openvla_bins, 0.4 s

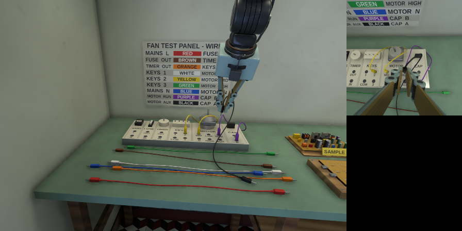R 201 -39 747, 0 66 75, 98 16 -14, 11. Base. Camera 416, 1 -93 -36

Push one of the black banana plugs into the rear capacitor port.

153 173 152 134 112 109 0 128 128 128
